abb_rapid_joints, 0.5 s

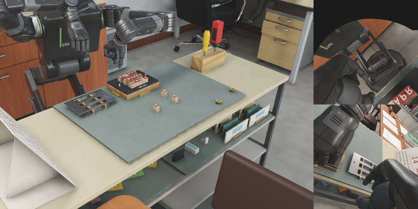R joints 144 29 -88 134 93 -91 106, 369 -52 163, 0 0 -100, 100 0 0, 14, tips 15 26 124, 16 68 126, 6 43 74, -10 40 66, -22 39 60. L joints 114 25 -85 93 136 -109 -102, 407 88 106, -2 -1 -100, 100 1 -2, 15, tips 15 -26 124, 15 -68 125, 6 -44 74, -10 -40 66, -21 -40 59. Torso joints 125. Base. Camera 1717 -582 793, -71 48 -52, 54 84 4
T_ROB_R: MoveAbsJ [143.9,28.9,-88.4,134.4,92.7,-90.7,105.7], vmax, fine, tool0;
T_ROB_R: g_MoveTo 14.5;
T_ROB_R: Set_thumb [15.0,26.0,124.0];
T_ROB_R: Set_index [15.8,67.8,125.8];
T_ROB_R: Set_middle [6.1,43.3,74.1];
T_ROB_R: Set_ring [-9.5,40.3,66.0];
T_ROB_R: Set_little [-21.6,38.9,59.7];
T_ROB_L: MoveAbsJ [113.6,25.4,-84.9,92.8,135.7,-109.3,-102.0], vmax, fine, tool0;
T_ROB_L: g_MoveTo 14.8;
T_ROB_L: Set_thumb [14.8,-26.0,124.0];
T_ROB_L: Set_index [15.1,-67.9,125.4];
T_ROB_L: Set_middle [6.2,-43.5,74.1];
T_ROB_L: Set_ring [-10.0,-40.4,65.9];
T_ROB_L: Set_little [-21.2,-39.5,59.2];
Set_torso [125.0];
Set_base [0.0,0.0,0.0];

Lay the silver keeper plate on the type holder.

T_ROB_R: MoveAbsJ [133.9,47.8,-96.4,136.9,68.2,-80.0,90.3], vmax, fine, tool0;
T_ROB_R: g_MoveTo 13.0;
T_ROB_R: Set_thumb [15.0,27.0,124.0];
T_ROB_R: Set_index [14.8,66.8,124.8];
T_ROB_R: Set_middle [5.7,43.8,73.6];
T_ROB_R: Set_ring [-9.5,40.3,66.1];
T_ROB_R: Set_little [-21.4,38.9,59.8];
T_ROB_L: MoveAbsJ [114.9,30.7,-88.0,92.6,136.5,-92.2,-78.3], vmax, fine, tool0;
T_ROB_L: g_MoveTo 31.8;
T_ROB_L: Set_thumb [14.7,-14.6,124.0];
T_ROB_L: Set_index [15.1,-79.3,125.4];
T_ROB_L: Set_middle [6.5,-43.3,74.0];
T_ROB_L: Set_little [-21.8,-39.6,58.7];
Set_base [0.2,0.1,0.0];
